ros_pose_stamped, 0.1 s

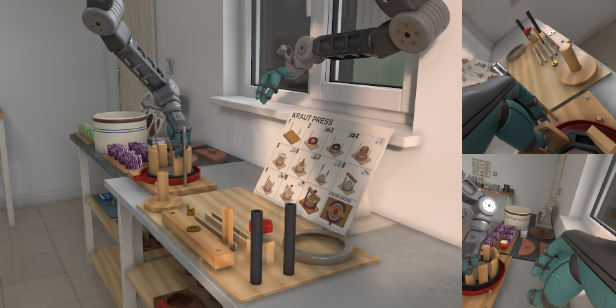R 399 -67 312, -3 45 -89, 87 45 20, 20, tips 15 29 124, 23 64 125, 6 64 126, -10 40 66. L 396 212 125, 0 -2 -100, 74 67 -1, 7, tips 15 -34 125, 25 -55 126, 6 -56 126, -11 -43 55. Base. Camera -1046 -228 466, 96 17 -22, 18 -98 0
right_pose: {position: {x: 0.3990, y: -0.0670, z: 0.3123}, orientation: {x: -0.489, y: -0.841, z: -0.193, w: 0.128}}
right_gripper: {position: 0.0199}
right_thumb: {thumb_x: 0.0150, thumb_y: 0.0292, thumb_z: 0.1244}
right_index: {index_x: 0.0232, index_y: 0.0638, index_z: 0.1254}
right_middle: {middle_x: 0.0061, middle_y: 0.0644, middle_z: 0.1255}
right_ring: {ring_x: -0.0099, ring_y: 0.0402, ring_z: 0.0659}
left_pose: {position: {x: 0.3958, y: 0.2119, z: 0.1248}, orientation: {x: 0.404, y: 0.915, z: -0.009, w: 0.006}}
left_gripper: {position: 0.0068}
left_thumb: {thumb_x: 0.0152, thumb_y: -0.0337, thumb_z: 0.1246}
left_index: {index_x: 0.0250, index_y: -0.0548, index_z: 0.1258}
left_middle: {middle_x: 0.0063, middle_y: -0.0561, middle_z: 0.1256}
left_ring: {ring_x: -0.0107, ring_y: -0.0430, ring_z: 0.0554}
base: {forward: 0.0000, left: 0.0000, turn_left: 0.000}

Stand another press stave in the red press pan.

right_pose: {position: {x: 0.3989, y: -0.0672, z: 0.3124}, orientation: {x: -0.489, y: -0.841, z: -0.193, w: 0.128}}
right_thumb: {thumb_x: 0.0149, thumb_y: 0.0290, thumb_z: 0.1243}
right_index: {index_x: 0.0235, index_y: 0.0632, index_z: 0.1251}
right_middle: {middle_x: 0.0061, middle_y: 0.0646, middle_z: 0.1256}
right_ring: {ring_x: -0.0099, ring_y: 0.0402, ring_z: 0.0660}
left_pose: {position: {x: 0.3952, y: 0.2120, z: 0.1248}, orientation: {x: 0.404, y: 0.915, z: -0.009, w: 0.006}}
left_gripper: {position: 0.0000}
left_thumb: {thumb_x: 0.0172, thumb_y: -0.0426, thumb_z: 0.1227}
left_index: {index_x: 0.0230, index_y: -0.0498, index_z: 0.1248}
left_middle: {middle_x: 0.0063, middle_y: -0.0512, middle_z: 0.1237}
left_ring: {ring_x: -0.0107, ring_y: -0.0430, ring_z: 0.0553}
base: {forward: 0.0002, left: 0.0001, turn_left: 0.000}
